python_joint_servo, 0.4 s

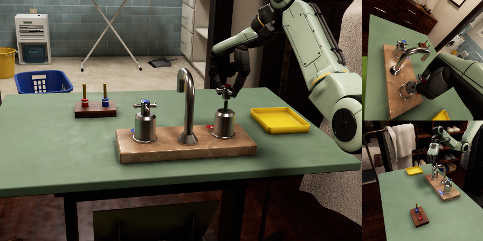R joints 15 25 102 21 -97 -32, 669 -98 954, 0 0 -100, 91 42 0, 6, tips 20 38 148, 21 73 150, 8 52 82, -13 48 73. Torso joints 645. Base. Camera -83 557 1278, 76 -53 -39, -55 -83 4
arm.servo_j([0.264, 0.442, 1.778, 0.374, -1.686, -0.557])
arm.gripper.move(0.006)
arm.move_thumb(0.020, 0.038, 0.148)
arm.move_index(0.021, 0.073, 0.150)
arm.move_middle(0.008, 0.052, 0.082)
arm.move_ring(-0.013, 0.048, 0.073)
torso.move(0.645)
base.move(0.000, 0.000, 0.000)

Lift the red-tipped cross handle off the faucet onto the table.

arm.servo_j([0.296, 0.622, 1.468, 0.387, -1.578, -0.630])
arm.gripper.move(0.000)
arm.move_thumb(0.021, 0.046, 0.146)
arm.move_index(0.023, 0.064, 0.147)
arm.move_middle(0.008, 0.052, 0.078)
arm.move_ring(-0.013, 0.050, 0.069)
